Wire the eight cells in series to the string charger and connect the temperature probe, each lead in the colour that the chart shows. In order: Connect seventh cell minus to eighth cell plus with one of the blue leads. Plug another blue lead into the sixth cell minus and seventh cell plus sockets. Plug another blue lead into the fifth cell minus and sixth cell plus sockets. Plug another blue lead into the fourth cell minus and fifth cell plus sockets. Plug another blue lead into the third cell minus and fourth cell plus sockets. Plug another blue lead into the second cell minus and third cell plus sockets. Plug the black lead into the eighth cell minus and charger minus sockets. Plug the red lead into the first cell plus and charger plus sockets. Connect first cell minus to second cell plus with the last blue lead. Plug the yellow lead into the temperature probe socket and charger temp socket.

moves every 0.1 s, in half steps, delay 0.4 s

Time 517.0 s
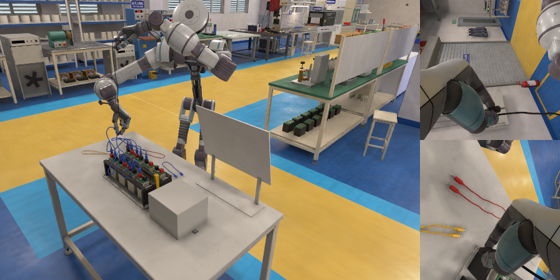C527 R370691648503571430575545548000t521541653i525568655m509556579e315651775 L376566654449554433583511445000t522457653i524430655m509444579e523591657

B526466513
B523469512
B521472510
B518477508
B514482506
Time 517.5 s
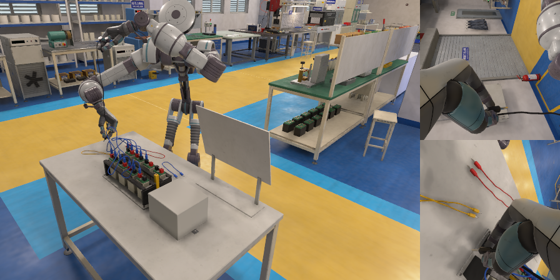C527 R355691632506571430573545552000t521541653i525568655m509556579e294651757 L361566638452554431586511449000t522457653i524430655m509444579e508591649

B509487504
R504496503500500502500 B505493503
Rt503512497
R504496503
hold
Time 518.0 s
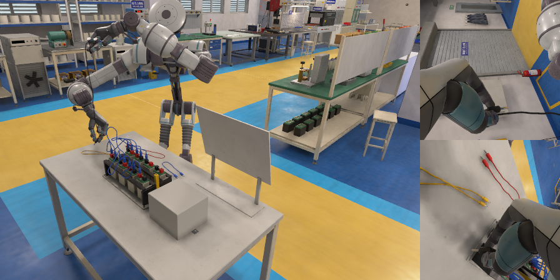C527 R346691622509571430571545554000t521541653i525568655m509556579e280651744 L352567628455554429587510452000t522457653i524430655m509444579e498591643

hold
hold
hold
hold
hold
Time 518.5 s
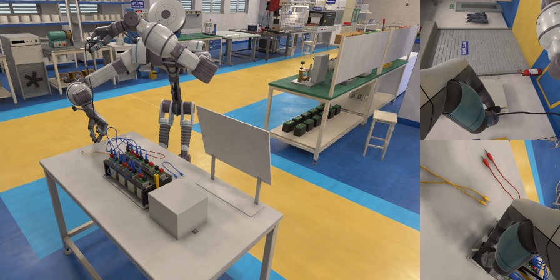C527 R346690622508571430570545555000t522541653i525568655m509556579e279651742 L352566628455554429587511453000t522457653i524430655m509444579e497591643

hold
R500498500 L502500498
R503488496500504498500 L509500493501496504500
R510470491498508498500 L524500488503492509500
R521442485497512495500 L549500476504486513500
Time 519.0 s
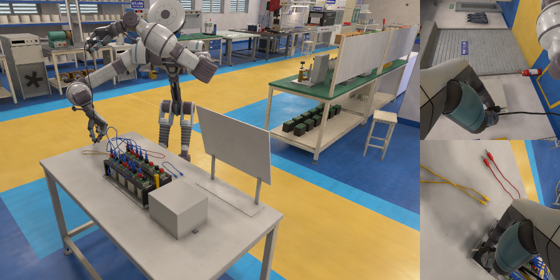C527 R346691621508571430570545555000t522541653i525568655m509556579e279651742 L352566627455554429587511453000t522457653i524430655m509444579e496591643

R530418481497518493500 L569498465507482519500
R534404477497522491500 L582498455508478524500
R534400475495524491500 L587502454508476526500
R533396473496524489500 L585502453508474526500
R534396475496524489500 L583500453508474526500
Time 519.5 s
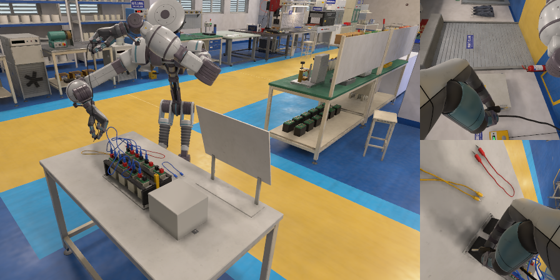C527 R348684620506570429574544550000t522541653i525568655m509556579e279650740 L356566625456553428589516458000t522457653i524430655m509444579e501594643

R534396475495524491500t503513496 L583500453508474526500
R535396473493524491500 L585500453506474525500
R535398471494524489500 L585500453506474525500
R539406470496524489500 L585500451508474526500
R551428460495526491500 L585500453508474526500
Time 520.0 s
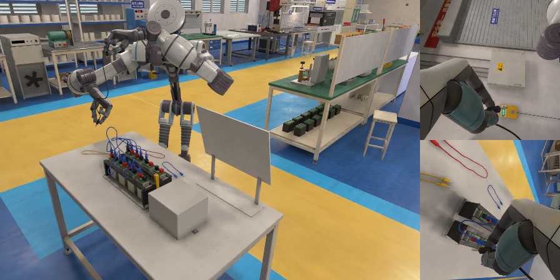C527 R357655613495568427587538530000t522541653i525568655m509556579e282647729 L381566611461549422589541482000t522457653i524430655m509444579e519608647

R563452450495526491500 L585500453508474526500
R577476438493524491500 L585502451508474526500
R584492431493524491500 L585500451506474525500e526546525
R591502428493524491500 L583500451506474525500e522542524
R591502428493524491500 L583500453508472526500e516542523
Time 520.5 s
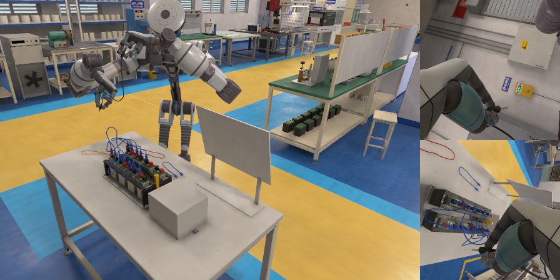C527 R366633605486566426594532510000t522542653i525569655m509556579e289642713 L402566600468547418580560503000t522457653i524430655m509444579e532622654

R591500428493524491500 L583500453508472526500
R589502430494524489500 L583500453508474526500
R591504430493524491500 L583500451508474526500
R591502428493524491500 L583500451506474525500
R591504428493524491500 L585500451506472525500
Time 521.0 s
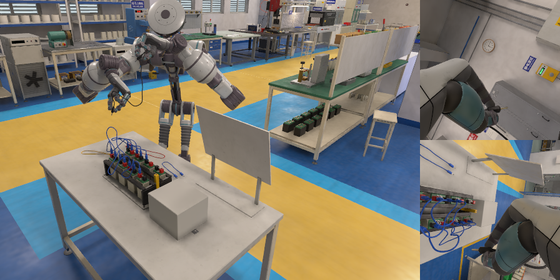C527 R388630588475565428596524488000t522542653i525569655m509556579e308644693 L424566587476547415561576524000t522457653i524430655m509444579e538634661

R587512429493524491500 L585500451508472526500e495524507
R579526436493524491500 L583500453508474526500
R570550445493524491500t504512496 L581502453508474526500
R558576453493524491500 L574518456508474526500
R549592459493524491500 L563534460508474524500
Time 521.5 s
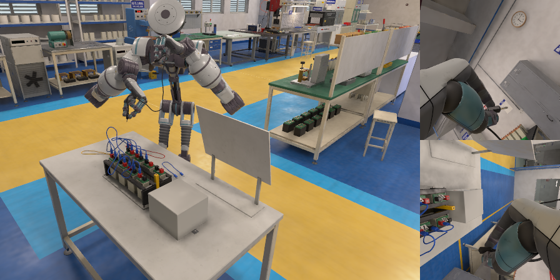C527 R411630569465565433593514465000t522542653i525569655m509556579e333644677 L447566575484548414534585541000t522457653i524430655m509444579e539643665

R545602463493524493500 L555556464508472524500
R545602463493524493500 L548570467508472526500e471556517
R543600462493524491500 L545582471508474526500
R539598462493522491500 L545582471508474524500
R522592463495520493500 L545584471510472524500
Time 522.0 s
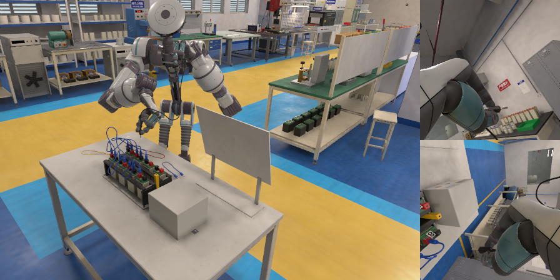C527 R428643556456566439583505445000t523542652i525569655m509556579e354650672 L468570564491552415503585552000t522457653i524430655m509444579e536651667

R502584464495520493500 L543582471510472526500
R481570466495518495500 L541582472508474526500e461544518
R470562471495514495500 L541582472508474524500e465538516
R471550477496508497500 L543578473508474524500e464532512
R478540484498504498500 L539572474509476522500e464528508
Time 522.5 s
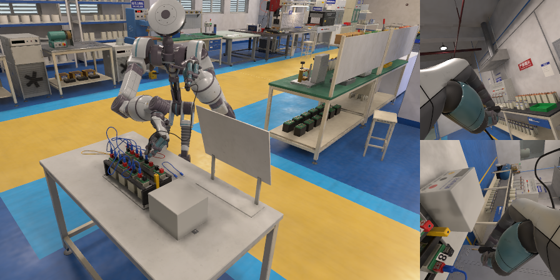C527 R438670545449568448568495427000t523542652i525569655m509556579e372659673 L483592555498558419468577556000t522457653i524430655m509444579e528665672

R486526489 L528556480508482515500e473518506
R491518494 L516536486504488511500
L507514495
L500506500
hold
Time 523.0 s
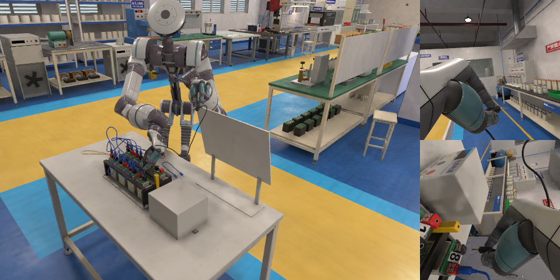C527 R432682539446569451560491421000t523542652i525569655m509556579e376661675 L495612549502564423441563551000t522457653i524430655m509444579e520675677

hold
hold
R502502500506500499500
R504504501511500498500
R504502501513500496500e502476486 L500500500
R504504503515500496500e497472483
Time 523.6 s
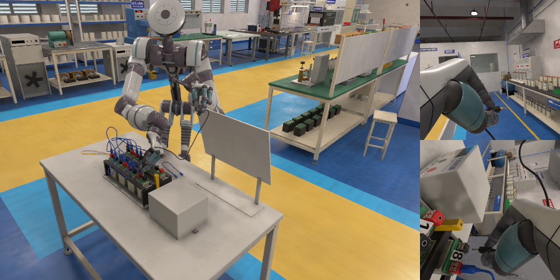C527 R431684538446569451561491421000t523542652i525569655m509556579e376662675 L496615548503565424437561549000t522457653i524430655m509444579e517676677

R500502500e492474485
R500508498e493484491
R499504494e495490495
R499504496
R498508498
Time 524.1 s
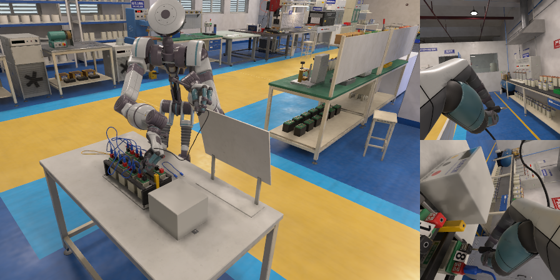C527 R432684539447573457561497420000t523542652i525569655m509556579e377658673 L496615548503565424437561549000t522457653i524430655m509444579e517676677

R500506500t502512497
R500506500
R500508502
hold
hold
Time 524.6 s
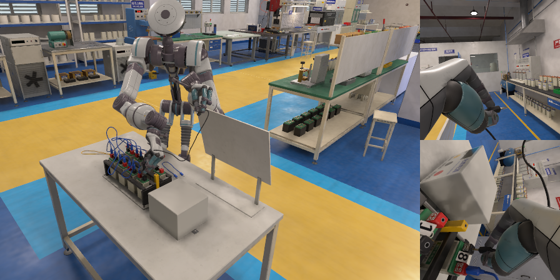C527 R432686538448574458561498420000t523542652i525569655m509556579e376656671 L496615548503565424437561549000t522457653i524430655m509444579e517677677

hold
R500508502t504519494i503481493
R499512504t505528490i505473488 Lt501487496
R497516506t505528489i505472487
R497522506i506471487
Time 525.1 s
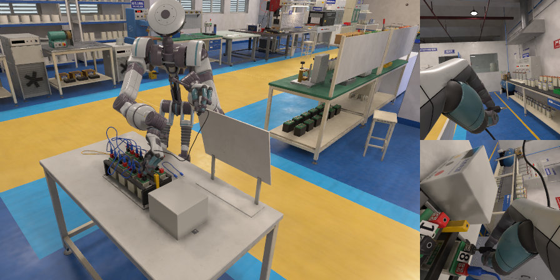C527 R432687538448574458561497420000t522542652i525569655m509556579e376656672 L496615548503565424437561549000t522457653i524430655m509444579e517677677

R495522505
R495528505
R493528503
R493528503
hold
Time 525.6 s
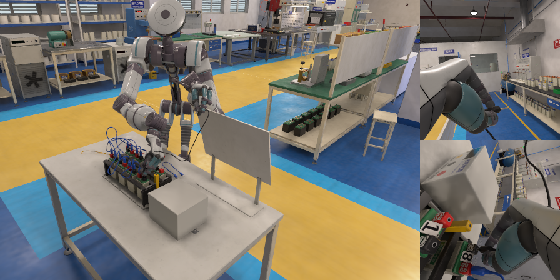C527 R432688539448574458561497421000t522544652i525569655m509556579e375657672 L496615548503565424437561549000t521457653i524430655m509444579e517677677

Rt504525490i506468485
hold
hold
hold
hold
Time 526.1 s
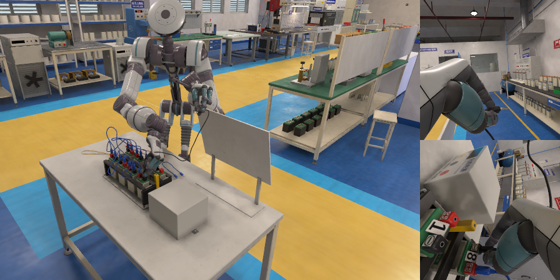C527 R432690539448574457561496421000t520545652i524571655m509556579e375659673 L496615548503565424437561549000t521457653i524430655m509444579e517677677

hold
R498508500
R500500500t504519493i504475490
R500498500t501507498i501492497
Rt499500500i500501500
hold
Rt500500499i500501500 Lt503488496
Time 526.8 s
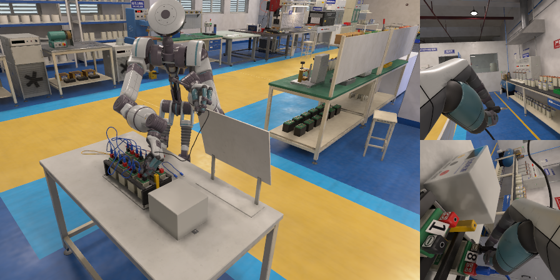C527 R432690539448574457561497420000t519545652i524570655m509556579e375659673 L496615548503565424437561549000t521457653i524430655m509444579e517677677

Rt500499500
Rt500497500i500502500
Rt500494500i499506499m500499503
Rt501492501i499507499m500498505
Rt502491501i499504499m500499509
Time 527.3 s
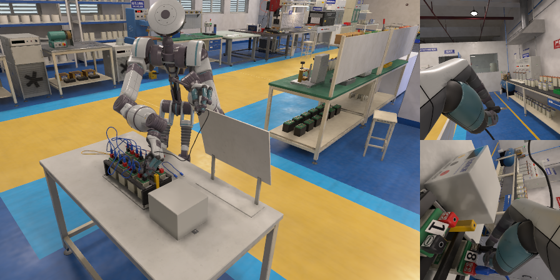C527 R432690540448574458561497420001t519543652i524573656m509556579e375658673 L496615548503565424437561549000t521457653i524430655m509444579e517676677

Rt502491502i500501500m500501506
R501500504t502492502i500499500m500500504
R507498509t501492502m500500503
R515492517m500500503
R526482525m500500503
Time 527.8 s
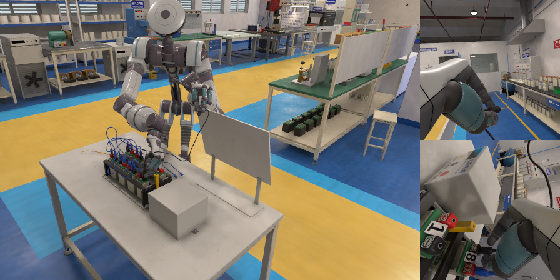C527 R433690539448574458561498421008t521538652i523580655m509554586e376658673 L496615548503565424437561549000t522457653i524430655m509444579e517676677

R537462533t499497501m500500503
R540446537t499504500 L500500500
R523432544t499507499
R500426551t499507499e470494499
R472422556
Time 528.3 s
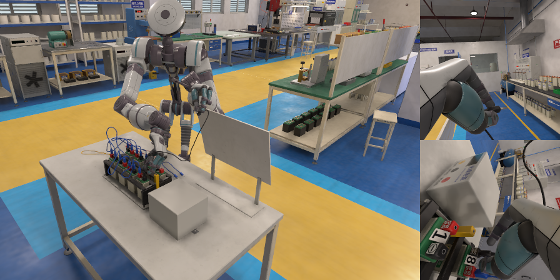C527 R436687543448574458561498421016t522530654i523579655m509554591e376659673 L496615548503565424438561549000t522457653i524430655m509444579e517676677

R454422559t500502500
R443424562
R444424560
R444424560
R444424560 L498502500
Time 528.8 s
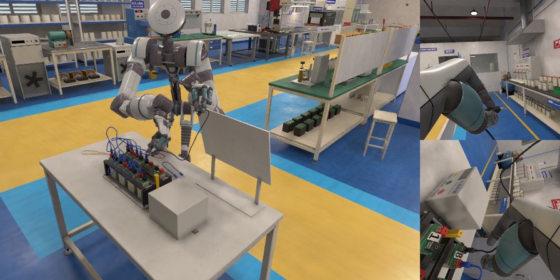C527 R438668556448574457561497421009t521537653i523579655m509554593e371659674 L496615548503565424437561549000t522457653i524430655m509444579e517676677

R444424560e447482503 L486504500
R443422562 L468508497500502500500
R441422561 L440518494498504500500
R444424560 L418532493498506500500e461518502
R446426556 L406548493498506502500e458524507
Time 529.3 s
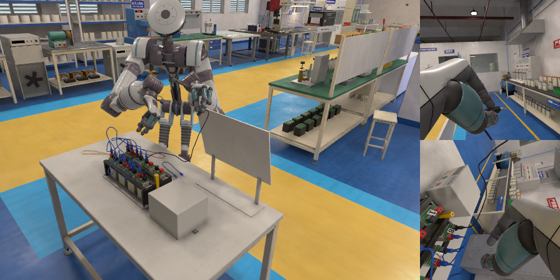C527 R424650570448574457561497421008t521538653i523579655m509554593e355659676 L496615548503565424437561549000t522457653i524430655m509444579e517676677

R451434551 L414554496498506502500
R470458532 L445538499
L480514499
R502498500
hold
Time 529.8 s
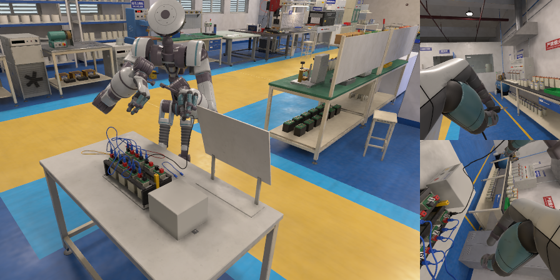C527 R409629587448574457561497421008t521538653i523579655m509554593e343654677 L477623546499563423439561551000t522457653i524430655m509444579e509680677

L502500500
hold
hold
L500500502
R500500500
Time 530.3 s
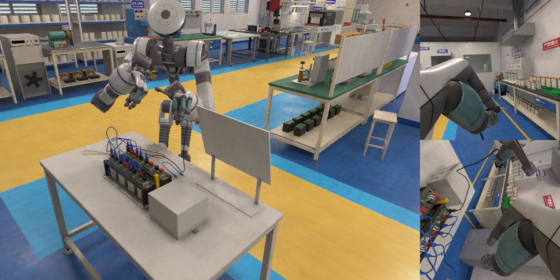C527 R407625590448574458561498421008t521538653i523579655m509554593e340652677 L473626546498563422440561551000t522457653i524430655m509444579e505682679

hold
hold
hold
hold
R493490507 L473536502500502500500
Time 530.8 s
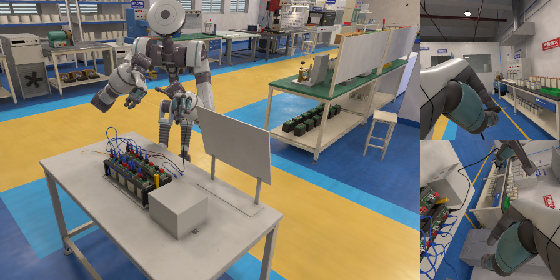C527 R406625590448574458561498420008t521538653i523579655m509554593e340652677 L472626547498563422440561551000t522457653i524430655m509444579e505682679

R488482514 L449574504
R488486512 L446604507502502500500e481542543
L462606510e492540545
L484612514e501542553
L502614514502498500500e505542556
L517610517502496498500e513538555
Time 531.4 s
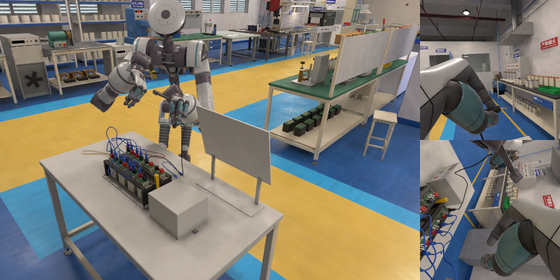C527 R405624591448574458561498420008t521538653i523579655m509554593e339651677 L469631547497563423440561552000t522457653i524430655m509444579e502685682

L527610521502494498500e517534556
L539606523502494498500e523532558
L549598520500494500500e525528555
L556596515500494500500e528524551
L560594506502494498500e528516541
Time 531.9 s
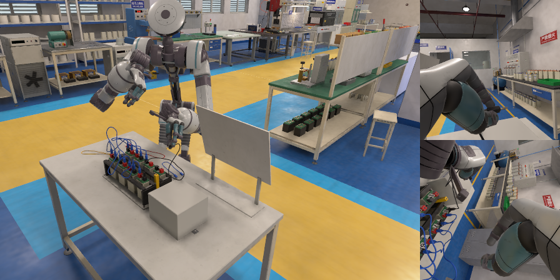C527 R404623592448574458561498420008t521538653i523579655m509554593e339651677 L464662551498564423440560552000t522457653i524430655m509444579e502696695

L557580489e523506522
L549572474500498500500e515498507
L540562464500498500500e509494493
L533550461e505492485
L528546464e501492484
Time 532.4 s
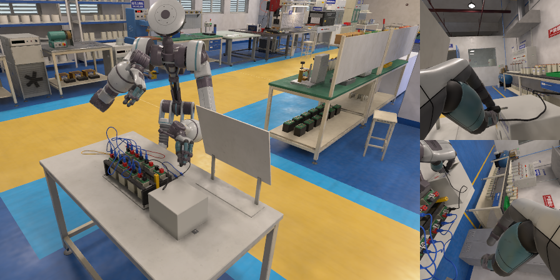C527 R404623592448574458561498420008t521538653i523579655m509554593e339651677 L477688555503565424438560550000t522457653i524430655m509444579e509703709

L526542464e499492484
L526540464t501487496e499490482
L526542468e499490482
L515526480
L505506493
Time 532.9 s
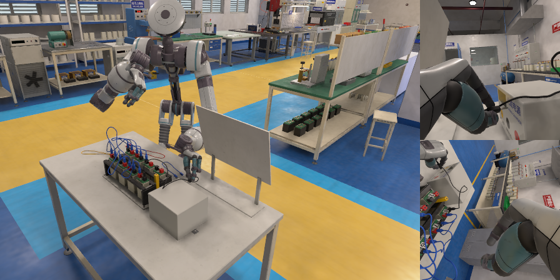C527 R404623592448574458561498420008t521538653i523579655m509554593e339651677 L487704547504566425437560549000t522457653i524430655m509444579e511701707

hold
hold
hold
hold
L500502498
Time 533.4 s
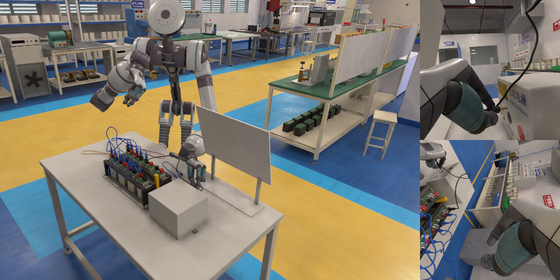C527 R404623592448574458561498420008t521538653i523579655m509554593e339651677 L492712540504565424437561549000t521457653i524430655m509444579e511699703

hold
hold
L500500500
hold
hold
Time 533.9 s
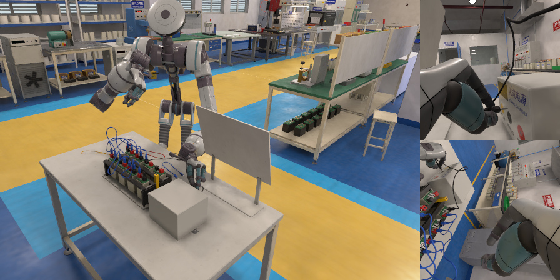C527 R404623592448574458561498420008t521538653i523579655m509554593e339651677 L492712540504565424437561549000t521457653i524430655m509444579e511699703

hold
hold
hold
L502502498
L510516487
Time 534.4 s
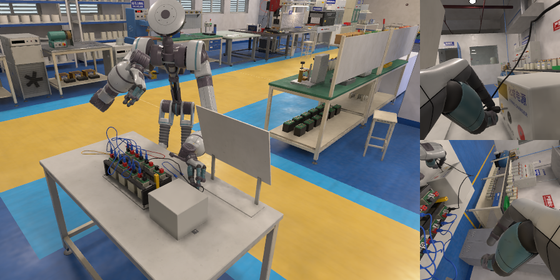C527 R404623592448574458561498420008t521538653i523579655m509554593e339651677 L492712540504565424437561549000t521457653i524430655m509444579e511699703

L518530475
L519534473
R500500498 L516528476
L511518486
L505510493
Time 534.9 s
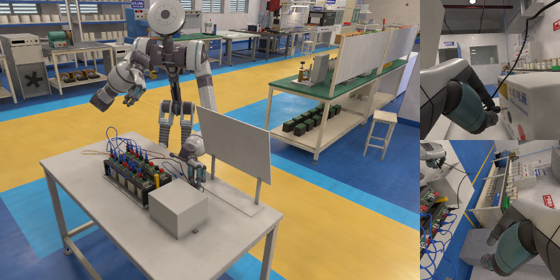C527 R404623592448574458561498420008t521538653i523579655m509554593e339651677 L492712540504565424437561549000t521457653i524430655m509444579e511699703

L500504498
hold
hold
hold
hold
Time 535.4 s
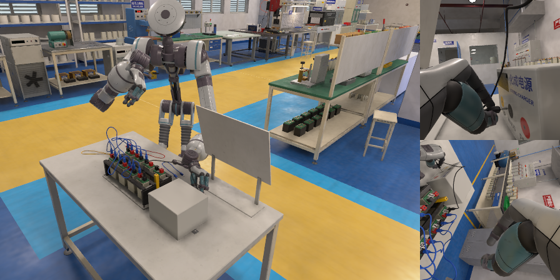C527 R404623592448574458561498420008t521538653i523579655m509554593e339651677 L496719534504565424437561549000t521457653i524430655m509444579e509697699

L498504502498496502500
L495506505495494503500
L493508507495494503500
L495504503495494503500
L496504499
L499504496
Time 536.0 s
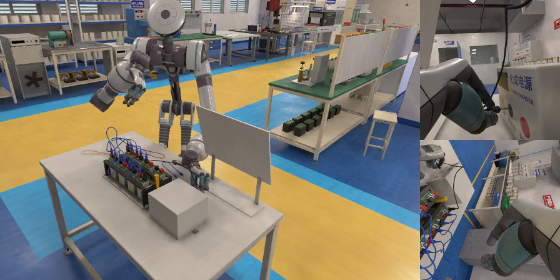C527 R404623592448574458561498420008t521538653i523579655m509554593e339651677 L496719534504565424437561548000t521457653i524430655m509444579e509697699

L499504492500498500500
L499502492
L497500493
L497500495
L495498495
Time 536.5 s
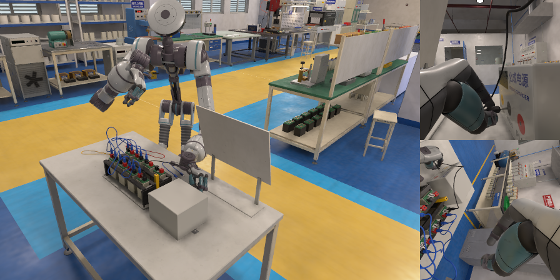C527 R404623592448574458561498420008t521538653i523579655m509554593e339651677 L495721535506563422434560544000t521457653i524430655m509444579e505698699

L494500497
hold
hold
hold
hold
